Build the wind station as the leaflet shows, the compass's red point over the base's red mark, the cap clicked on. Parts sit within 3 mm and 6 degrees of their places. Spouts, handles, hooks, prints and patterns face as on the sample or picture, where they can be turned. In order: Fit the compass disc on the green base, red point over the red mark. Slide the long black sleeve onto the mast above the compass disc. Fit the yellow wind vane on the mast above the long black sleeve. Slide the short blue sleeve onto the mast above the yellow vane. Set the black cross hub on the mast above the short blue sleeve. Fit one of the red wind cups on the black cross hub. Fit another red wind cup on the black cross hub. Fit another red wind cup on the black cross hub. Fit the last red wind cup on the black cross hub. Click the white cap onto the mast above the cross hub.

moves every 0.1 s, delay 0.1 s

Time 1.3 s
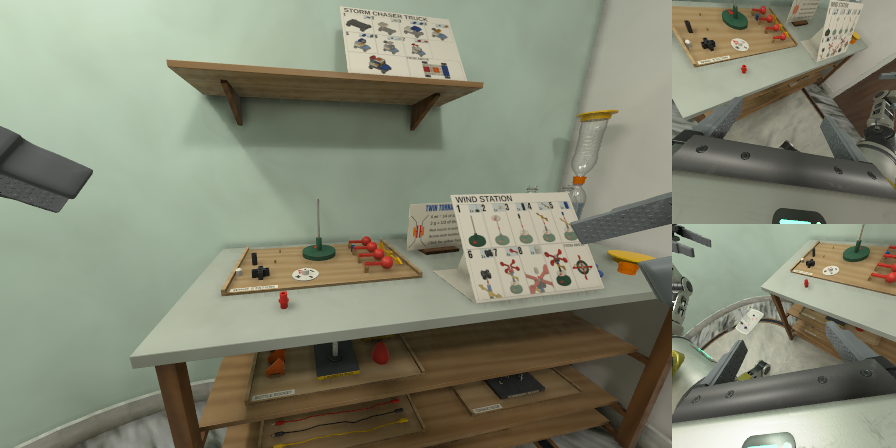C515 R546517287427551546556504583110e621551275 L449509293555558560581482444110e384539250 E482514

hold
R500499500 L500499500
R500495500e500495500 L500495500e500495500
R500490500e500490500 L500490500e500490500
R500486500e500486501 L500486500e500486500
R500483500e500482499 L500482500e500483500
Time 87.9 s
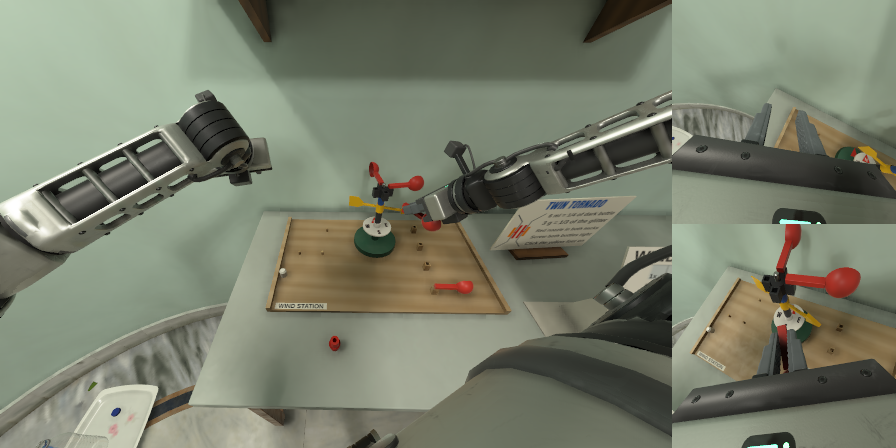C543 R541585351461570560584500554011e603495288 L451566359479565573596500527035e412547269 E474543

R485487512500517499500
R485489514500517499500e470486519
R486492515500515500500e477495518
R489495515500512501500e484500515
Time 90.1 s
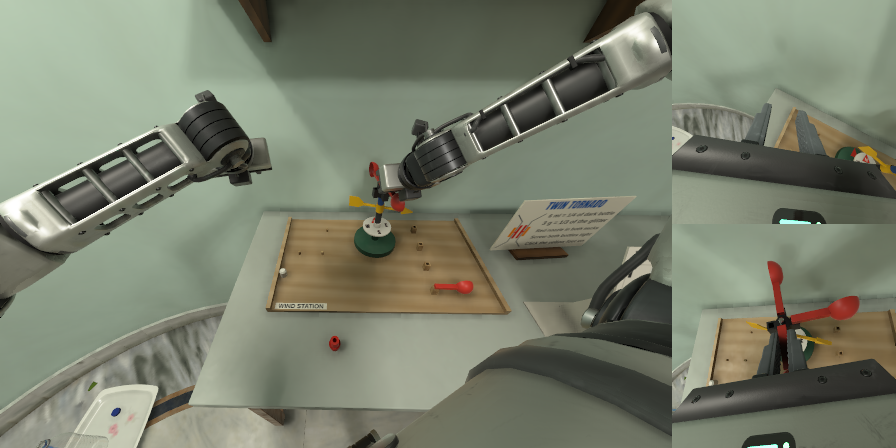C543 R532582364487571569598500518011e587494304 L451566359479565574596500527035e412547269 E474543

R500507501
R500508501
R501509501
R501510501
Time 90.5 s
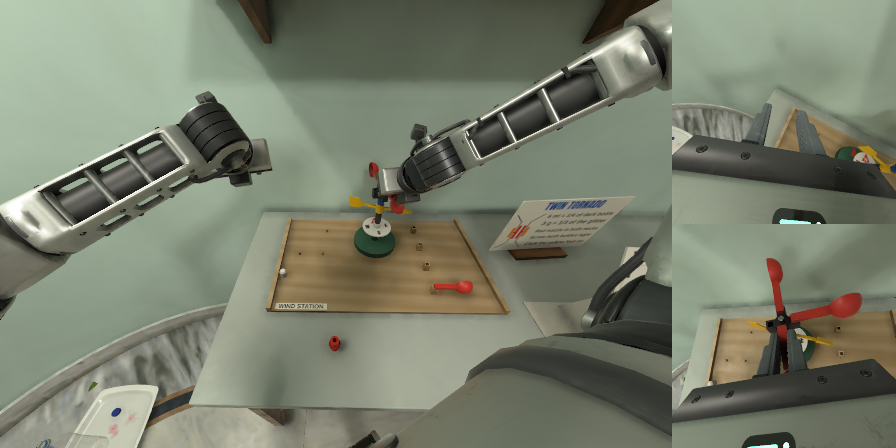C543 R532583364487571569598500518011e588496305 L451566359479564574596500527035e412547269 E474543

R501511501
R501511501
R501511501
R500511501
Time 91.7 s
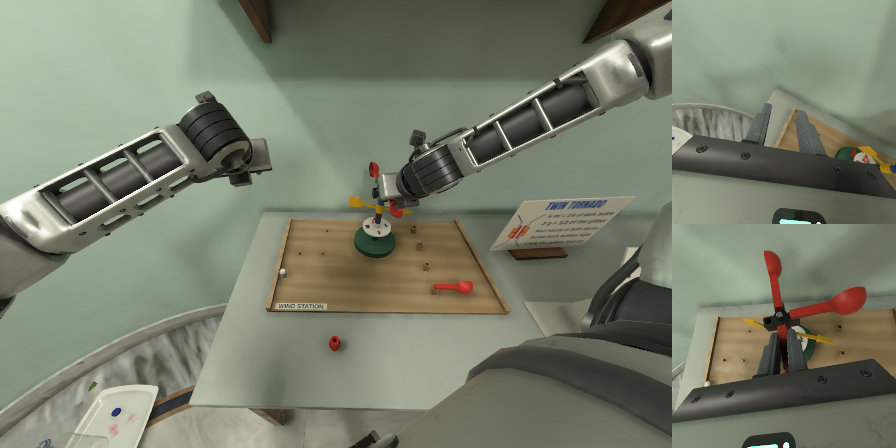C543 R532586364487571569598500518011e588497306 L451566359479565573596500527035e412547269 E474543

R502497501500493500500
R503497502500489500500
R503498502500485500500
R503500503500483500500
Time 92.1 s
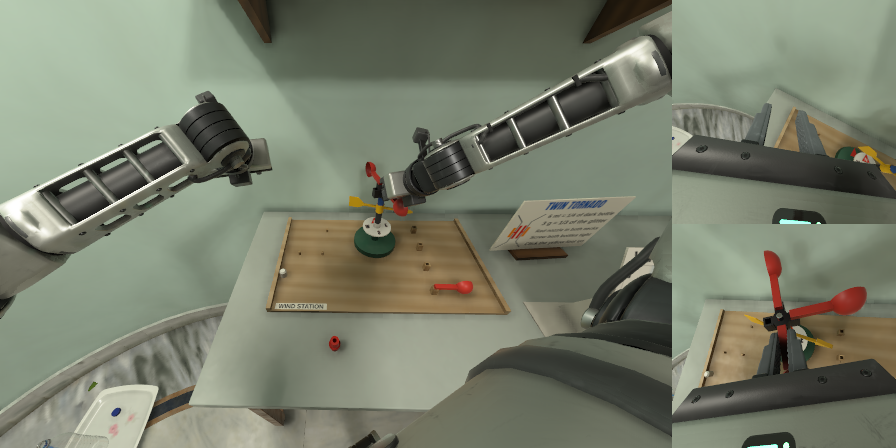C543 R533585364476572565594501534011e592496302 L451566359479565574596500527035e412547269 E474543

R503500503501483500500
R503500503501483500500
R503499504501483500500
R503499504501483500500
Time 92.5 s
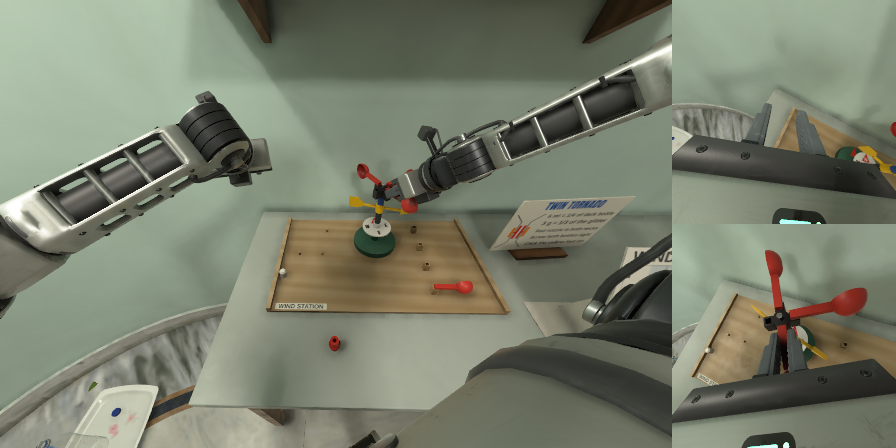C543 R534585365459572556581501558011e595496298 L451566359479565573596500527035e412547269 E474543

R502499504501483500500
R502500504501483500500
R502500504501483500500
R501500505501483500500
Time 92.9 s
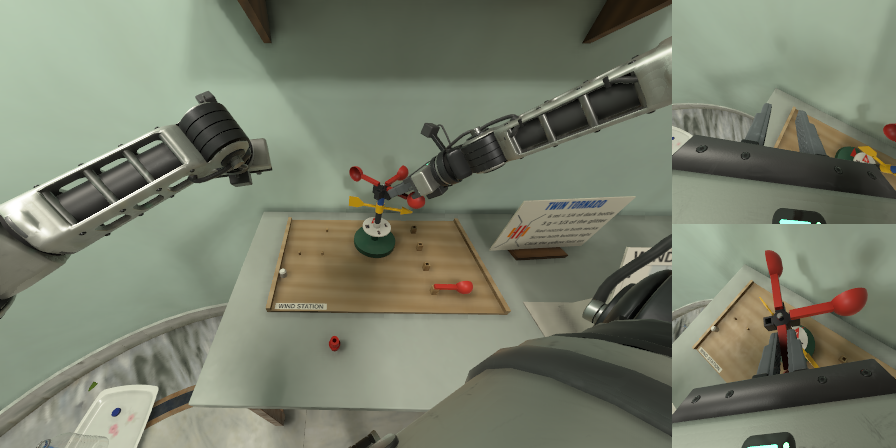C543 R536585366445571544563501578011e595496299 L451566359479565573596500527035e412547269 E474543

R501500505500483500500
R501500505500483500500
R500500505501483500500e494506510
R500500505501483500500
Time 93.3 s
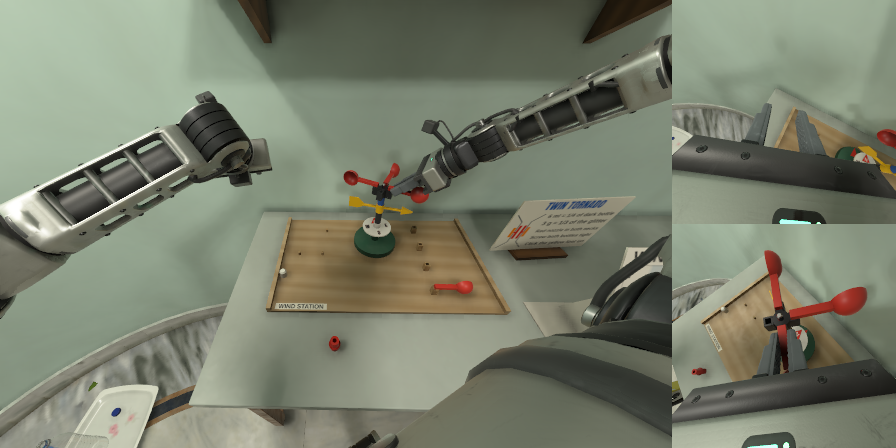C543 R537585368436572527539500592011e593499302 L451566359479565573596500527035e412547269 E474543

R500500505500483500500
R500500505500483500500
R500500505500484501500
R499500504501484501500
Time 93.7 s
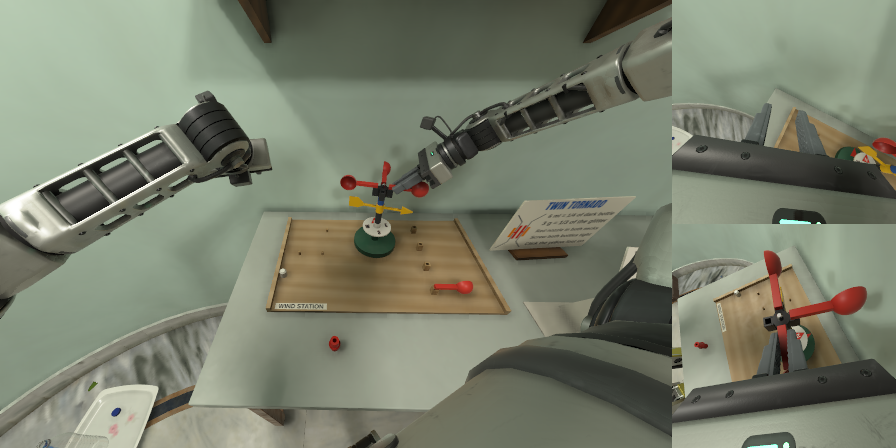C543 R537585370431572509514501599011e590503308 L451566359479565573596500527035e412547269 E474543

R499500504501484500500
R499501504500487500500
R499502503500490500500
R499502502500494500500
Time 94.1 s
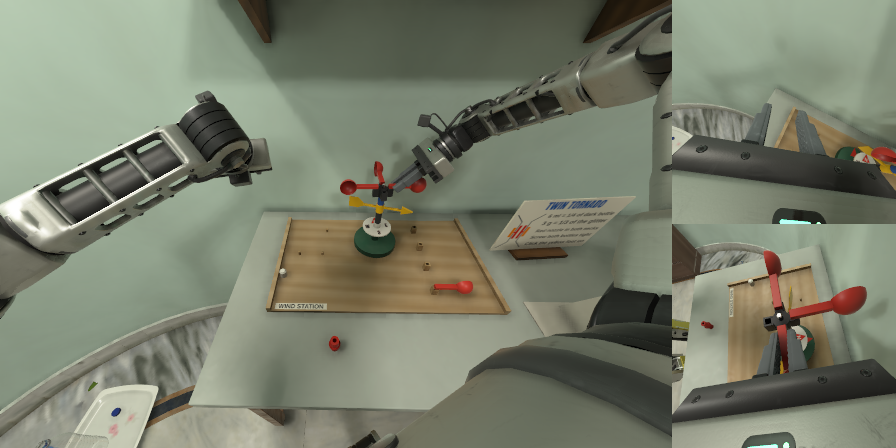C543 R537585371431572495493501600011e586508313 L451566359479565573596500527035e412547269 E474543

R499501501500497500500
hold
hold
hold
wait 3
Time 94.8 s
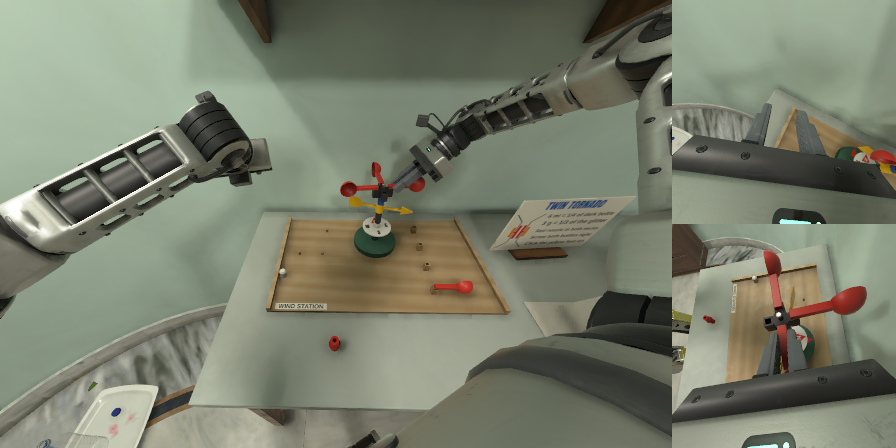C543 R537585371431572493490501600011e585509314 L451566359479565573596500527035e412547269 E474543

hold
hold
R499500500500500501517
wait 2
R500501500
R501499500
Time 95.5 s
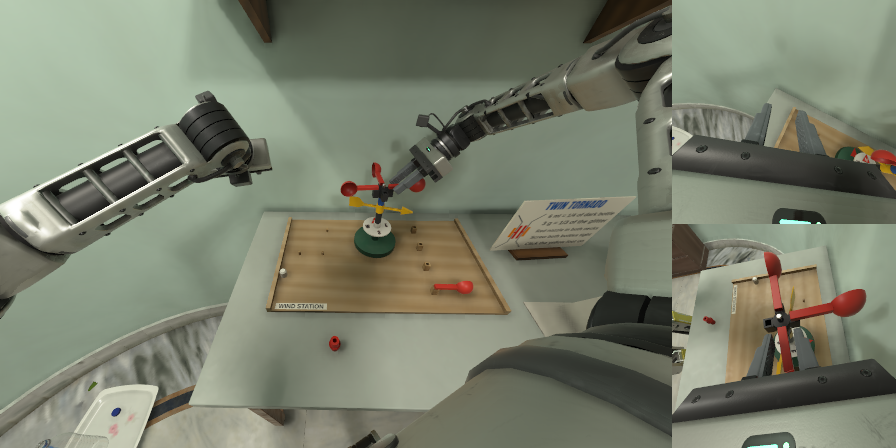C543 R537585371430571493490501599028e585509314 L451566359479565573596500527035e412547269 E474543

R501491500
R500483499
R491478493500501499500
R484479485e501477488
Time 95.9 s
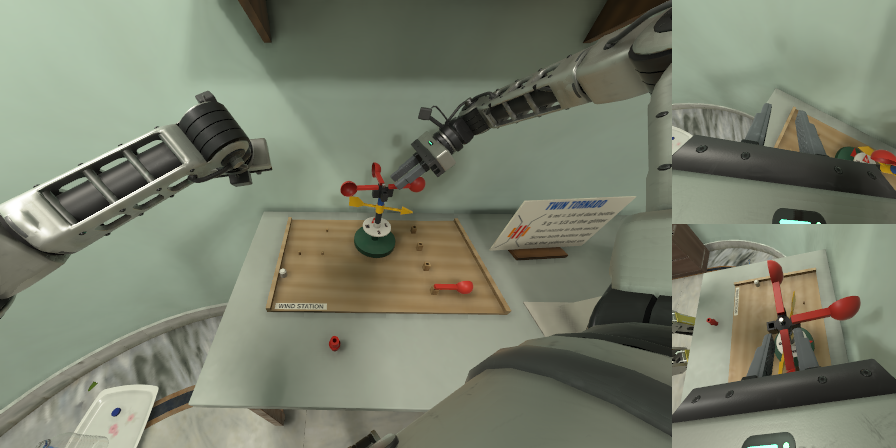C543 R536579370431572493491500600028e586505312 L451566359479565573596500527035e412547269 E474543

R490498475500501499500e508483485
R502520468500502499500e517495485
R514532468500502500500e522505485
R521533470500502500500e523509486
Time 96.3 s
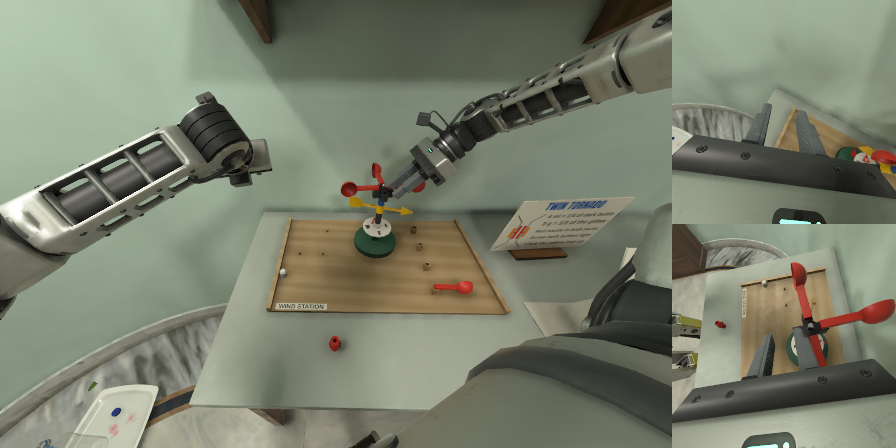C543 R536585358431572495493500600028e592502306 L451567359479565573596500527035e412547269 E474543

R524533471500502499500e522511487
R525532473e520512487
R527533473500501499500e519514488
R527533474500502499500e518514488
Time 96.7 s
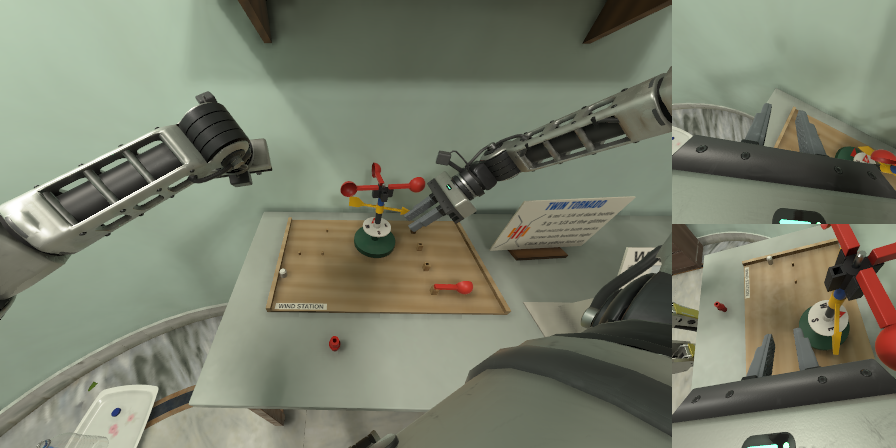C543 R547599345432573497496500600028e602507300 L451567359479565573596500527035e412547269 E474543

R526532474e515513489
R527532474500501499500
R526532474500502499500
R525531475
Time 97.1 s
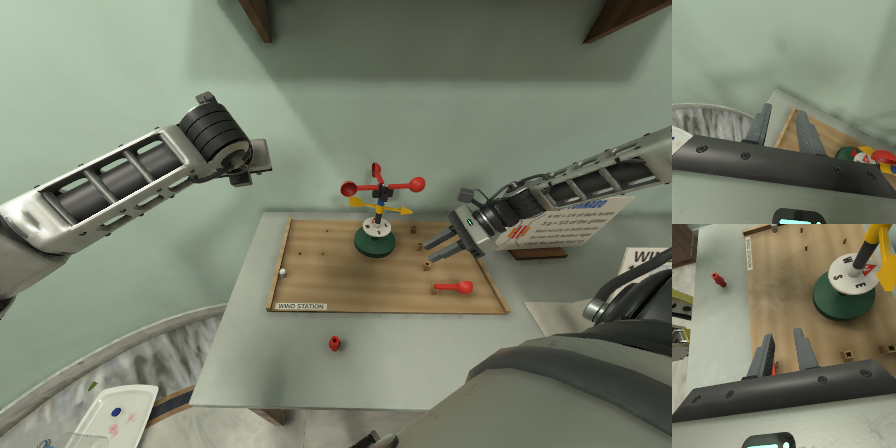C543 R559614334432574499499500600028e608514295 L451567359479565573596500527035e412547269 E474543

R520525479499501499500
R515518485
R510511492500501499500
R505506496
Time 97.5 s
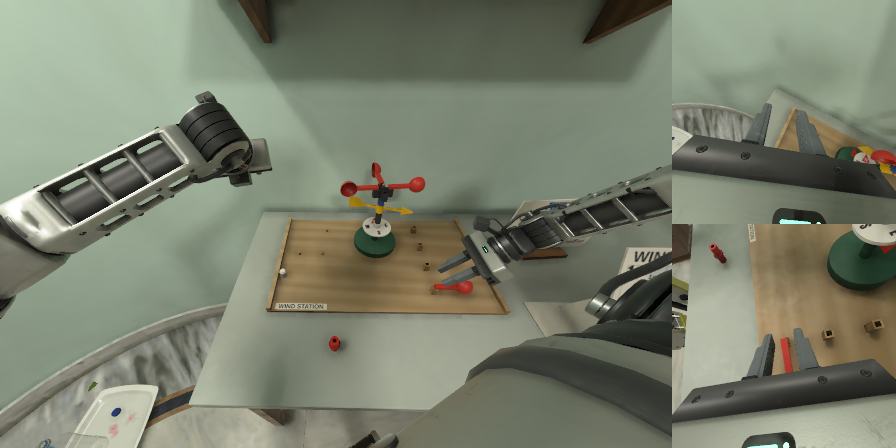C543 R566622327433574500500500600028e611518293 L451566359479565573596500527035e412547269 E474543

R502502498
hold
R500500500
hold
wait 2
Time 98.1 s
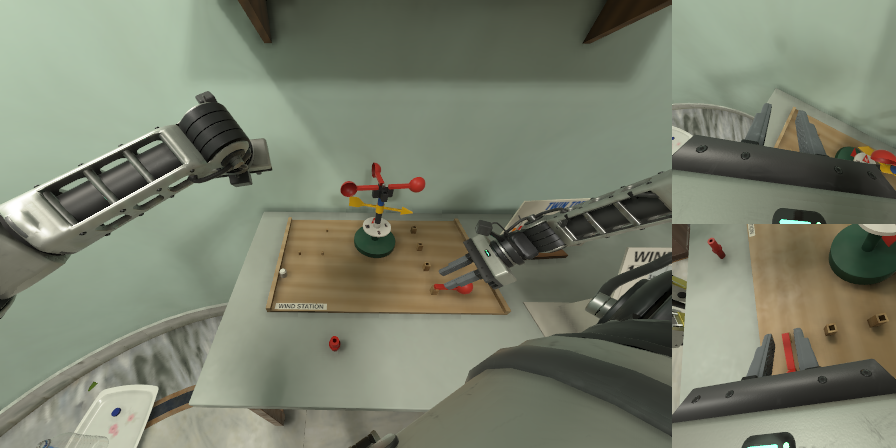C543 R566623326433574500500500600028e611519293 L451566359479565573596500527035e412547269 E474543

R500507500
R501513500
R501516499
R501515499
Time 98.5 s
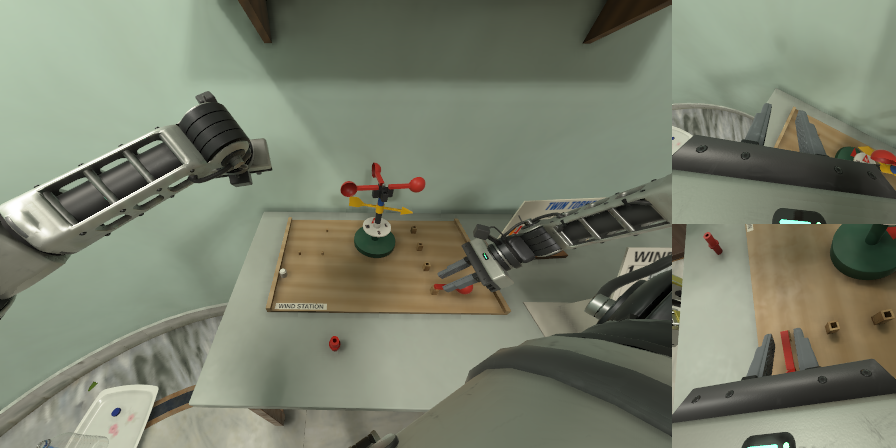C543 R567628326433574500500500600028e612524292 L451566359479565573596500527035e412547269 E474543

R501512500
R501509500
R500505500
hold
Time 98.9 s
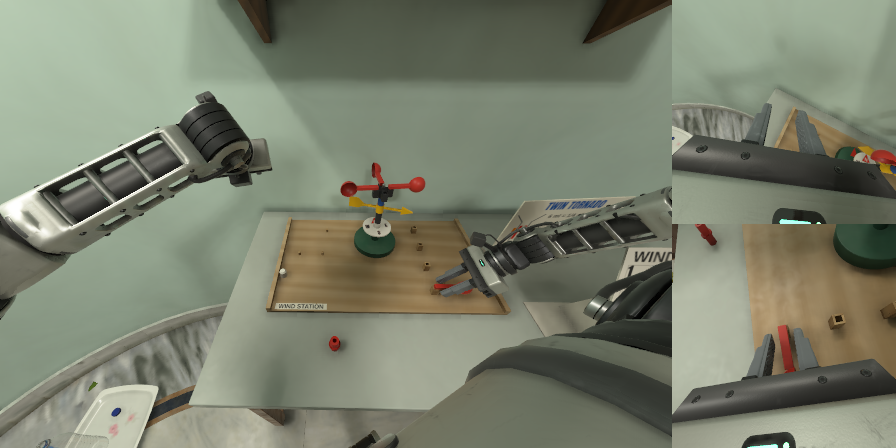C543 R567632326433574500500500600028e613528292 L451566359479565573596500527035e412547269 E474543

hold
R500500500500501500472
hold
hold
hold
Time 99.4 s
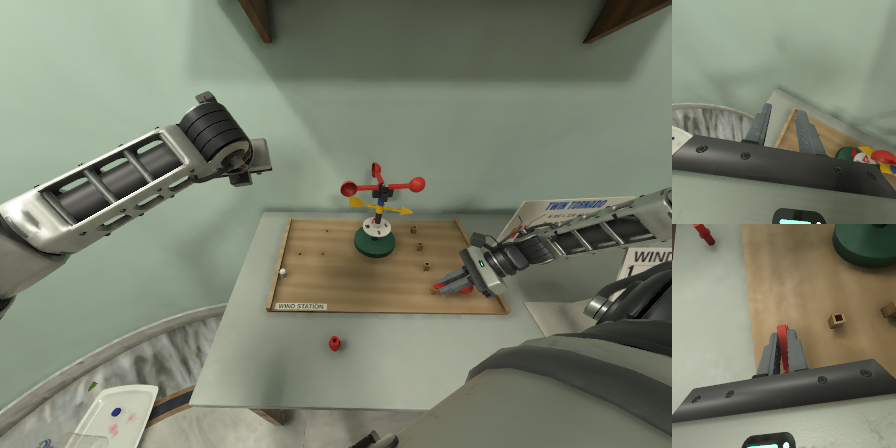C543 R567632326433574501501500600011e613528292 L451566359479565573596500527035e412547269 E474543

R500498500
R500489500
R500479500
R497468501500502500500
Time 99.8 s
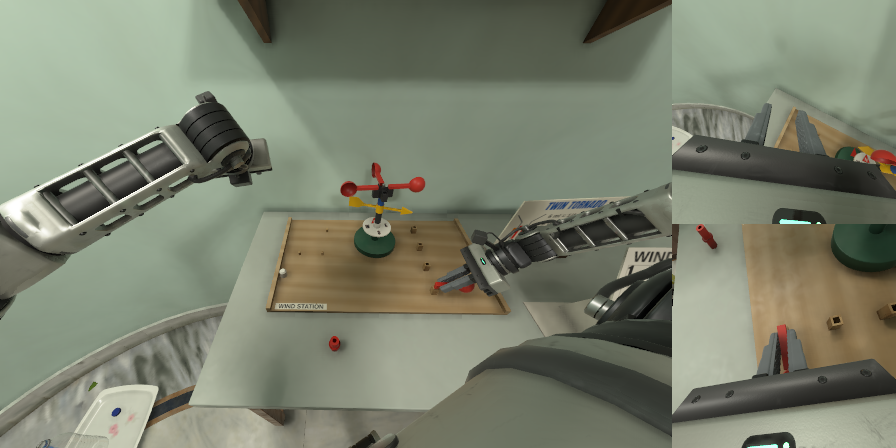C543 R567627326433574501501500600011e612523292 L451566359479565573596500527035e412547269 E474543

R494461504500506500500
R490466508500511500500e491465496
R486476510500516500500
R484481511500518500500
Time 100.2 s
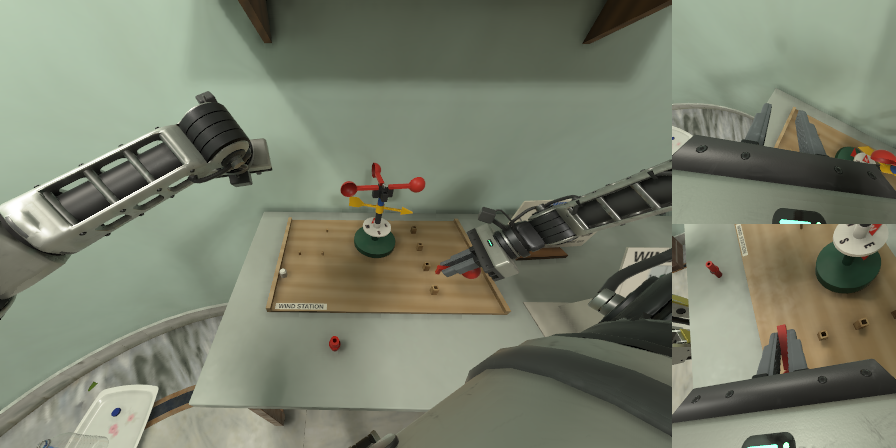C543 R563613329435575512517500598011e609508290 L451567359479565573596500527035e412547269 E474543

R484481512500518500500
R485481512500518500500
R485481512500518499500
R484480512499518500500
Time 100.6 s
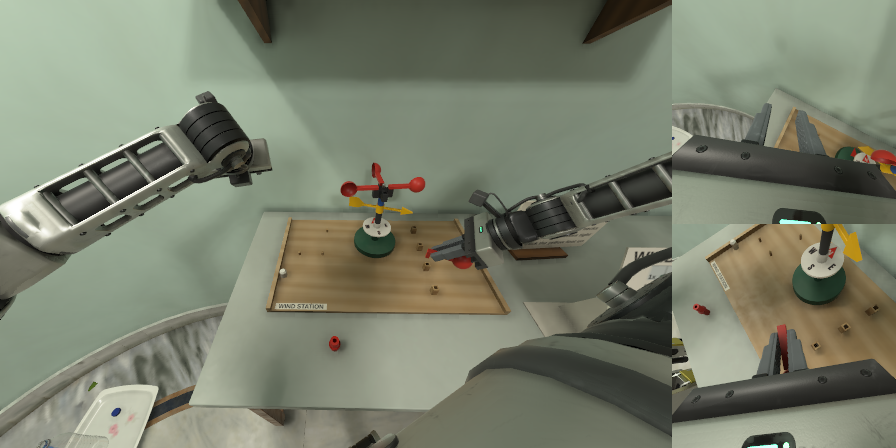C543 R556604334441575529544500590011e609502285 L451567359479565573596500527035e412547269 E474543

R484480512500518500500
R484481512500518500500
R485481512500518500500
R485481511499518499500
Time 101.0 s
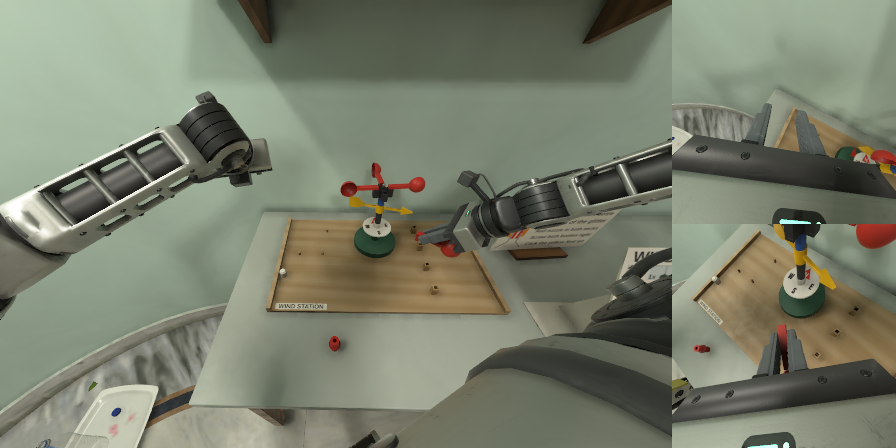C543 R549596340451575544567500574011e610501281 L451567359479565573596500527035e412547269 E474543

R485481512499518499500e505509499
R485482512500518500500e507516502
R485482513500518500500e506521508
R485483515500518500500e504528515
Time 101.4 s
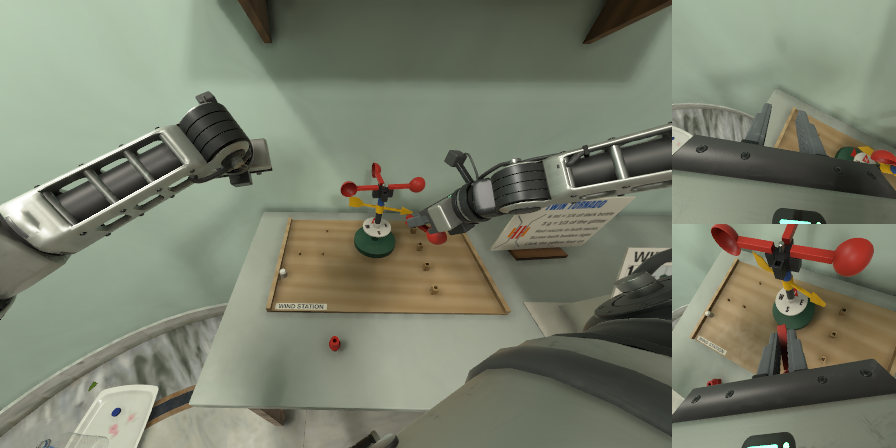C543 R542587345466576555585500553011e612507282 L451566359479565573596500527035e412547269 E474543

R485486516500517500500
R489490514500514499500
R493493512500510499500
R495494511501508500500e498574511
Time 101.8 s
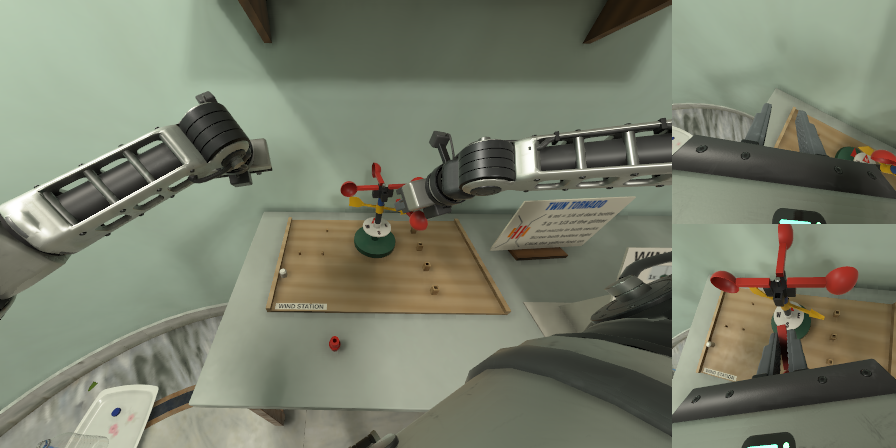C543 R536582351478577560594500534011e614526290 L451567359479565573596500527035e412547269 E474543

R497495510500509500500e492584509
R496496512500510500500e478574514
R491496517500511500500e467557522
R489497519500512499500
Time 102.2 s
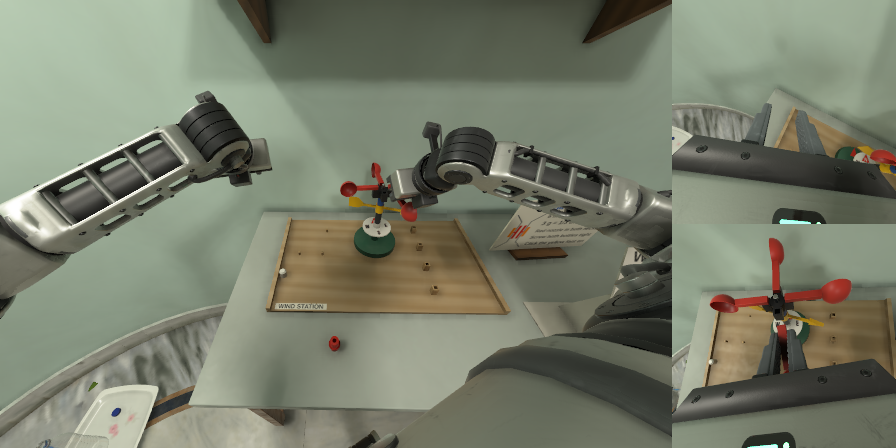C543 R534580357487577563598501519011e605558297 L451566359479565573596500527035e412547269 E474543

R492498514500509499500
R496499508500505500500
R498500504
hold
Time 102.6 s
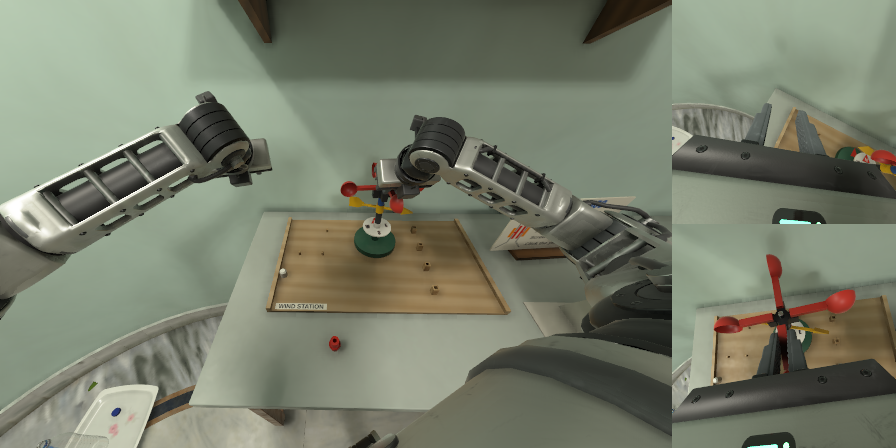C543 R531580361493577564599500510011e598564302 L451566359479565573596500527035e412547269 E474543

hold
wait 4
R500500501
R500501503499501500500
R500502505
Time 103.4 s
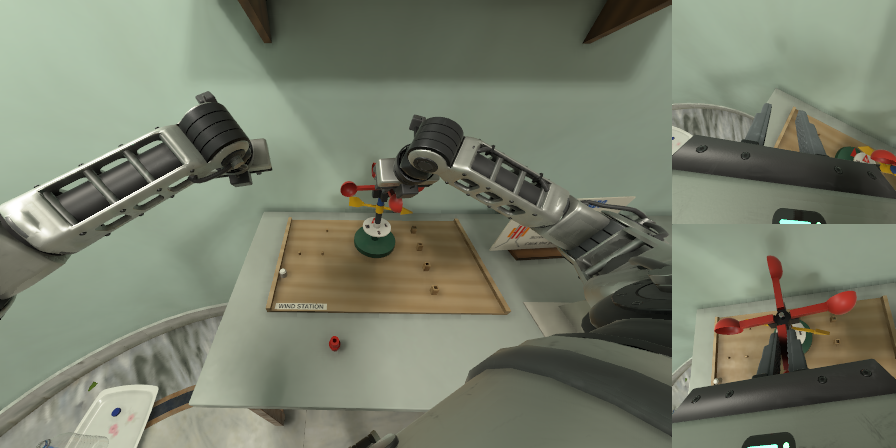C543 R531580362493577563600500510011e597564303 L451566359479565573596500527035e412547269 E474543

R500502505
R500502504
R500504503
R500505502
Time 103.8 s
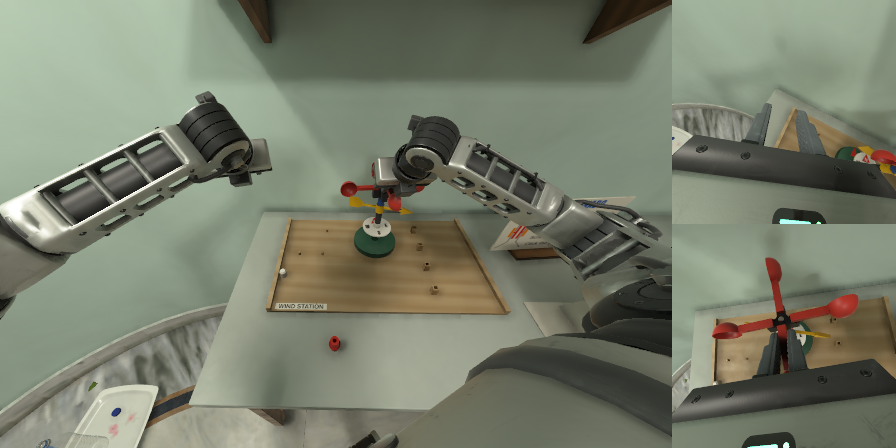C543 R531581364494577563600500510011e597565303 L451566359479565573596500527035e412547269 E474543

R500505500
R500506500
R500507500
R500509501
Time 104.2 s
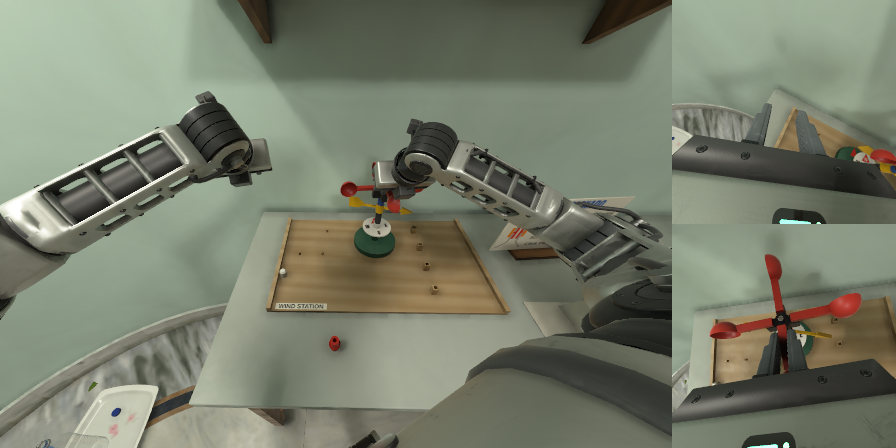C543 R531583364493577564600500510011e597565302 L451566359479564574596500527035e412547269 E474543

R500509501
R501510501
R501511501
R501511501
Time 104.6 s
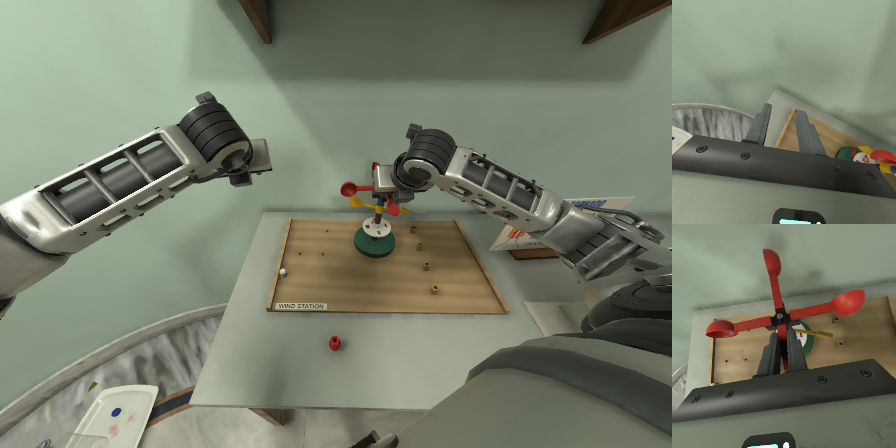C543 R531585364493576564600501510011e598566302 L451566359479564574596500527035e412547269 E474543

R500512501
R500512501
R501512501
R500501501499500500500
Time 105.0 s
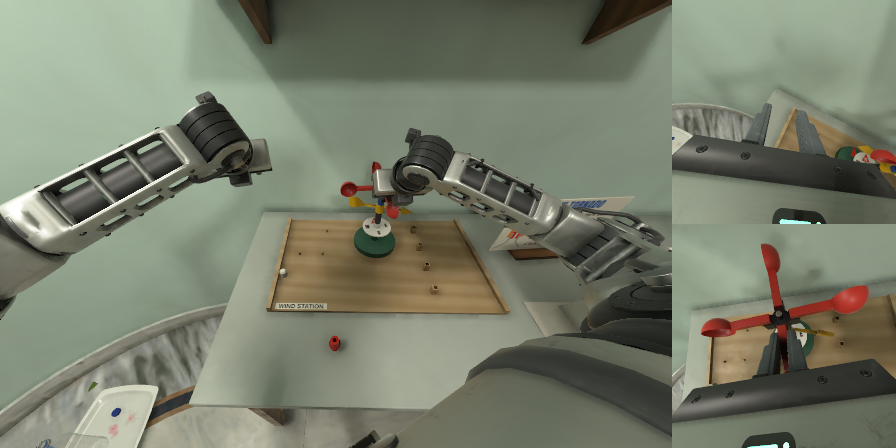C543 R531586364493576565600501510011e598566301 L451566359479564574596500527035e412547270 E474543

hold
hold
hold
hold
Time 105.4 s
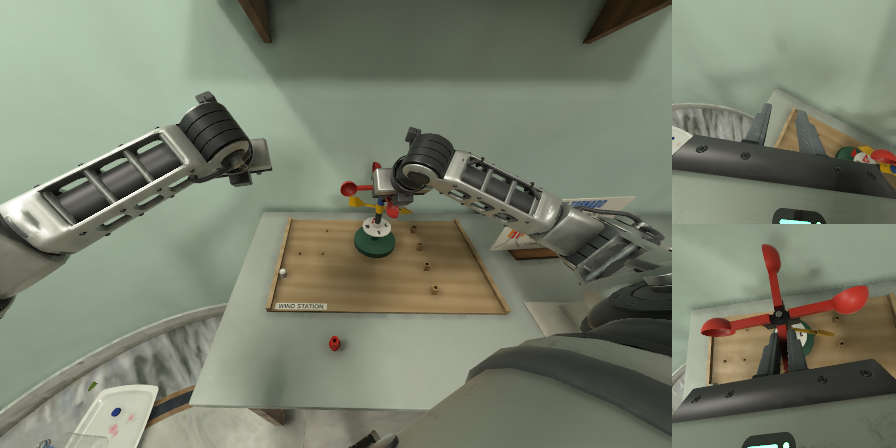C543 R531586364493576564600501510011e598566301 L451566359479565573596500527035e412547269 E474543

hold
R500501501499500500525
hold
hold
hold
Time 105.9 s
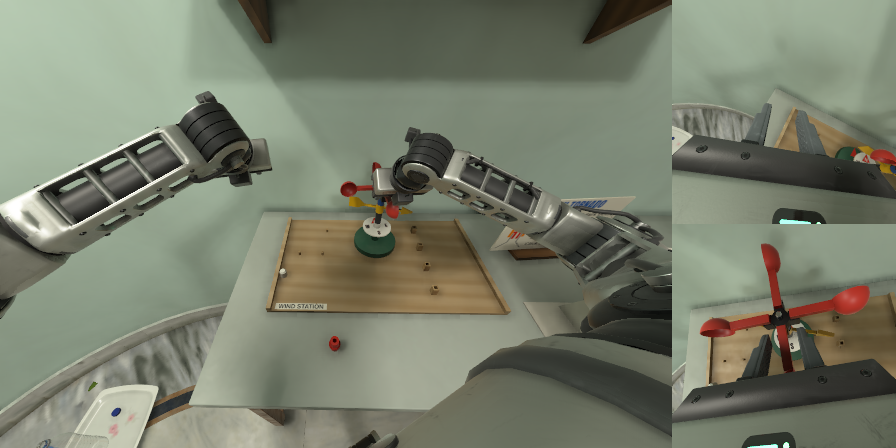C543 R531586364493577563600501510036e598566301 L451566359479565573596500527035e412547269 E474543

hold
Re505489502
Re508477505
Re509474505
Re507476504
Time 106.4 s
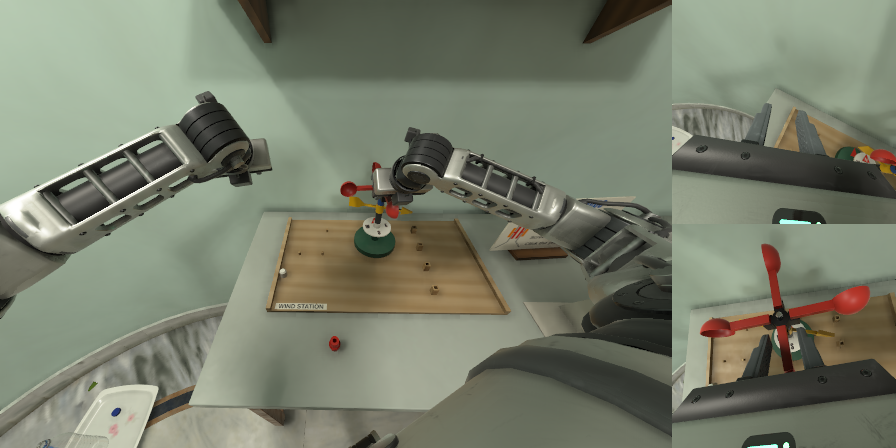C543 R531586364494577564600500509036e600558303 L451566359479565573596500527035e412547269 E474543

Re506478503
Re504481503
Re502483503
Re501483503
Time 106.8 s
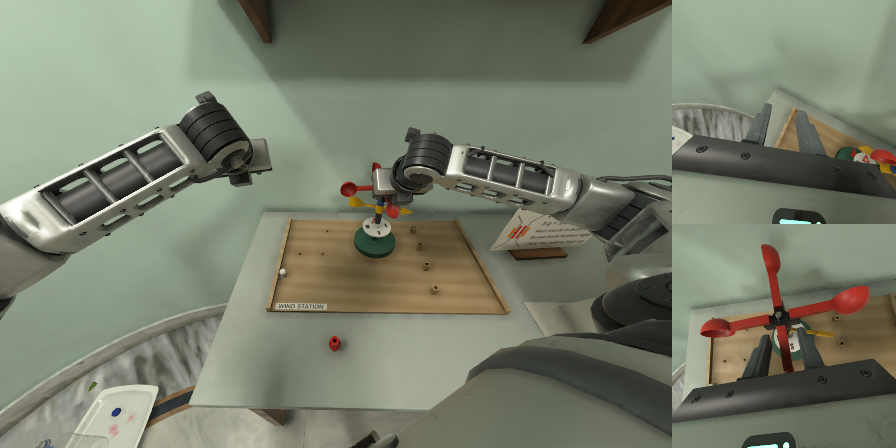C543 R531586364494577564600501509036e602549304 L451566359479565573596500527035e412547269 E474543

Re502485502
Re500488502
Re500488502
Re500487502
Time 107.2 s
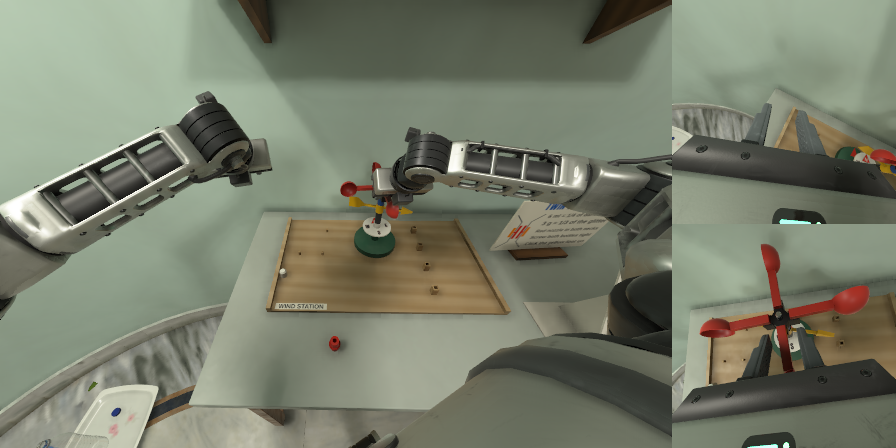C543 R531586364494577563600501509036e603544305 L451567359479565573596500527035e412547269 E474543

Re499488502
Re499488502 L500500500
Re499488502
Re499489502
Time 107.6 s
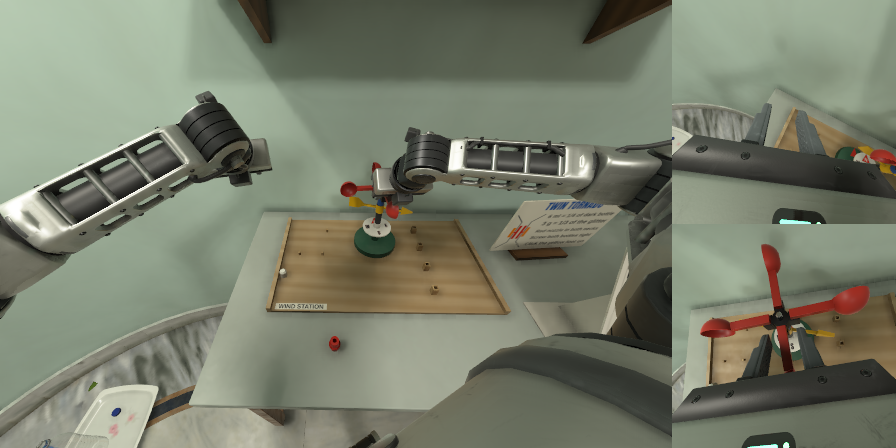C543 R531586364494577564600501509036e603538306 L451567359479565573596500527035e412547269 E474543

Re499490502
Re498490502
Re498489502 Le500500500
Re497485501
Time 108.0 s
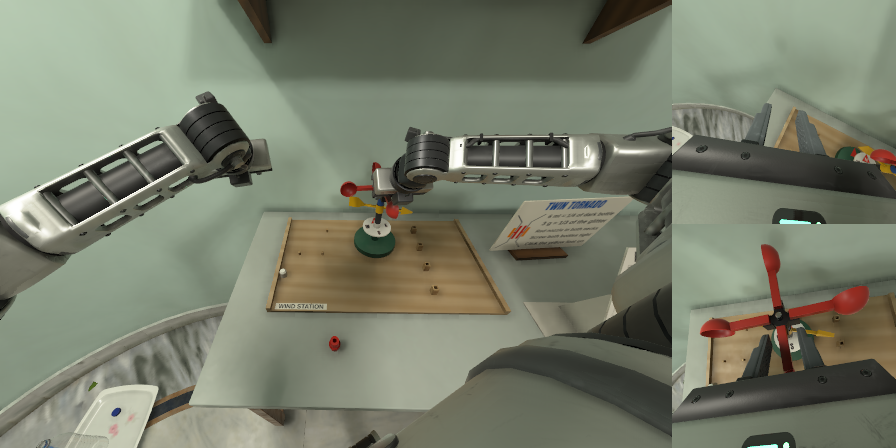C543 R531586364494577563600501509036e602534306 L451567359479565573596500527035e412547269 E474543

Re498487501
Re498488501
Re498487501
R500498500e497487501
